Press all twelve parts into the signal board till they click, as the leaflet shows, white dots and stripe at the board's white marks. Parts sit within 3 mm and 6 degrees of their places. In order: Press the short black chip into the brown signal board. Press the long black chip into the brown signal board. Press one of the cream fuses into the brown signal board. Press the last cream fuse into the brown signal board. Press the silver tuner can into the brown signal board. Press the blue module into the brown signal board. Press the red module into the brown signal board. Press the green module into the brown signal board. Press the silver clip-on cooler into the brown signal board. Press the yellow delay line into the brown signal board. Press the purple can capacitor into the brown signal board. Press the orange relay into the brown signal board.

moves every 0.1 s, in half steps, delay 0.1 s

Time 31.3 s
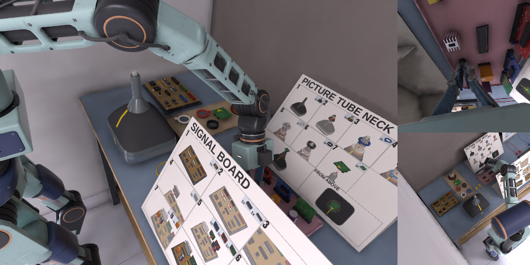C541 R548646354513589457583513554005e475528358

R500494500
R500492500
R500492500
R500484500
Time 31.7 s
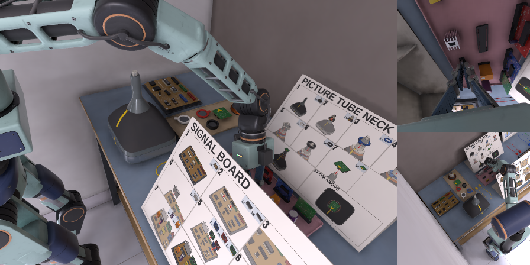C541 R548644354514589457583513554005e475526358

R500478500
R500484500
hold
R501500498
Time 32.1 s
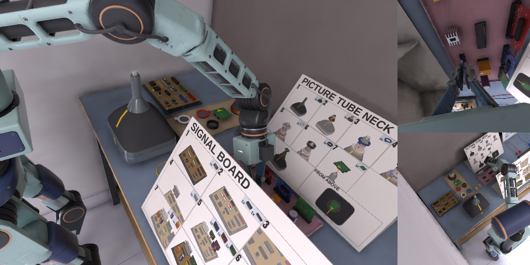C541 R548641354513590457583513554005e475524358

hold
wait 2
R496490509
R489478522
R476458551
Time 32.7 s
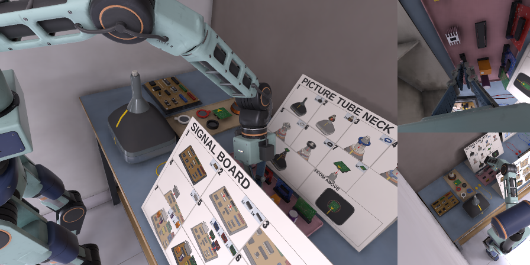C541 R548640355514590457583513554005e474522359

R460448579e486450529
R447458606e487458542
R439478620499502502500
R439494626
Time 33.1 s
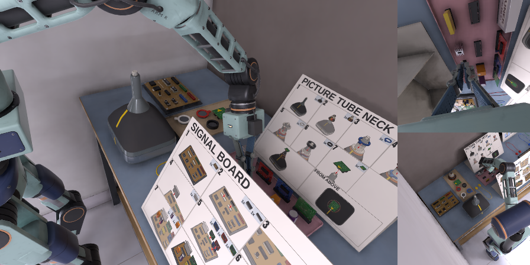C541 R539631373514589458584512554005e471512368

R439498626
R437500626e493498566
R435500625e493504566
R437502626e490510569
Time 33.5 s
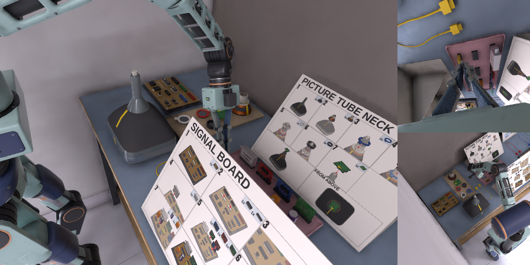C541 R525630400514589457584513553005e469512383

R439500626e488516573
R437500626502502501500
R438502624
R437502626
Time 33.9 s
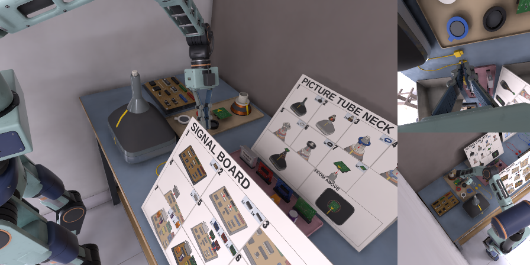C541 R512631428513590458584512552005e466515400

R439500622
R439500622500500500500e470540581
R440502623e466550581
R441510621e458558584
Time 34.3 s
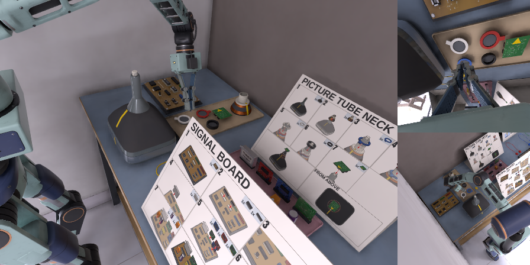C541 R498630455513590457584513552005e459524418

R443520615e452568584
R456534590
R469542563
R486534531
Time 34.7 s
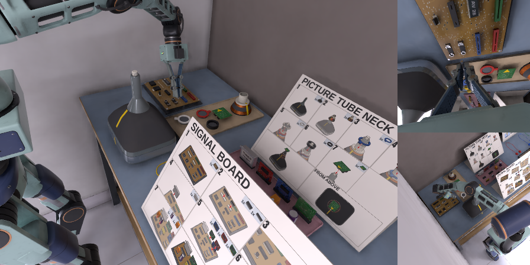C541 R487636477513589457584513552005e449539433

R496518511
R499508502502502501500
R500502500
R500500500500500500500
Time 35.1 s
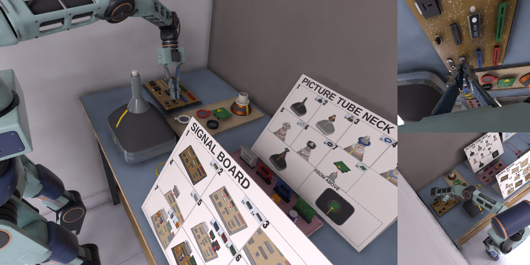C541 R486640480513590458585512552005e448542434

hold
hold
R503502499
R503504497501500498500
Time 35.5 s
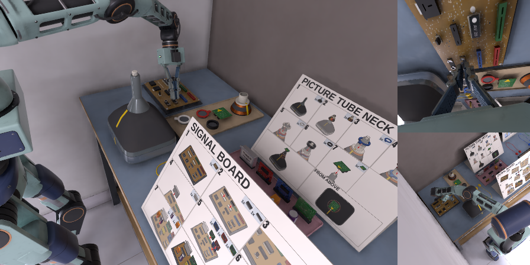C541 R486640480513590458585512552005e448542434

R501506498
R500506500
R500508500
R500508500
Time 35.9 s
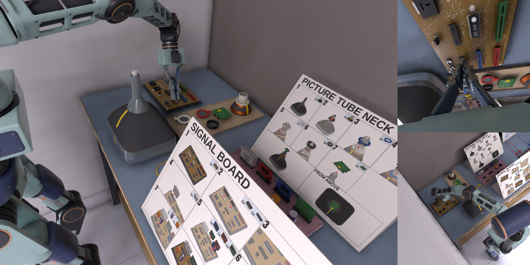C541 R486641480514590458585511552005e448542434

R500508500
R500510500
R500512500
R500512500
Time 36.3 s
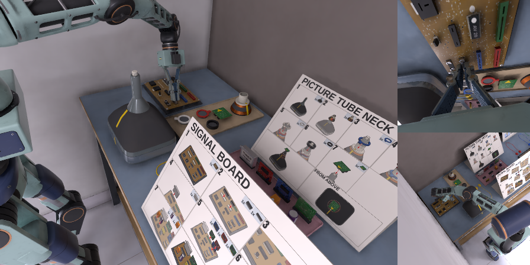C541 R486641480514590458585511552005e448543434

R500512500
hold
hold
R500504500
R500500500
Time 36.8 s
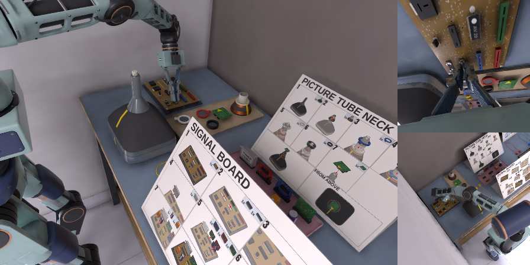C541 R486642480514590458585511552005e447543434

R500498500
hold
hold
R500498500500500500514
R500498500500500500506
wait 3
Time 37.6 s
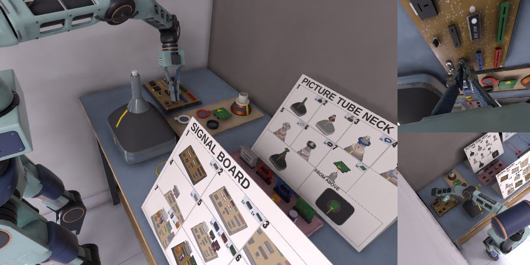C541 R486642480514590458585511552005e448543434

hold
hold
hold
R500496500
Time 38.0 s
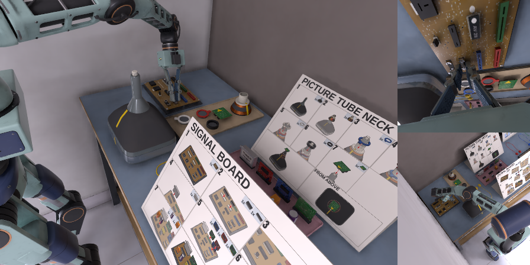C541 R486642480514590458585511552012e448542434

R500486500
R503468493
R510448480
R523444453
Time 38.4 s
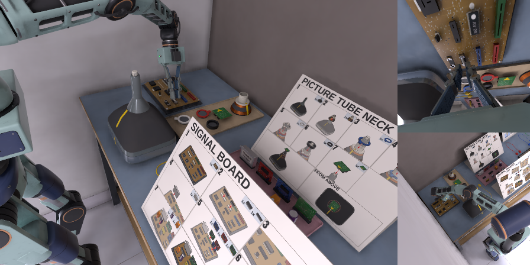C541 R487635478514590458585511552012e449536432

R540460421501498498500
R554480397501498498505e550434417
R560492382501500498500
R563498374
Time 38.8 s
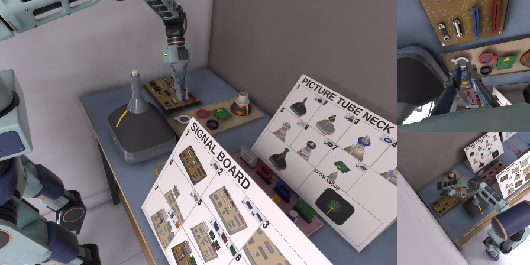C541 R498630457516590459584509553017e459521416

R562498376503500499497
R565500375e530464413
R565500375501500498500e525472415
R564500377e518476421
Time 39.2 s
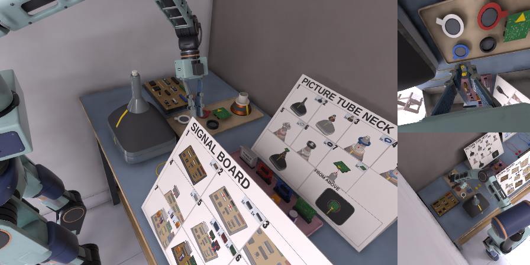C541 R512630429517590460584507553014e466512397

R561500378501500498500e514478426
R563500374501500496500e511480423
R561500378e510488426
R563498379499500497500e507492429
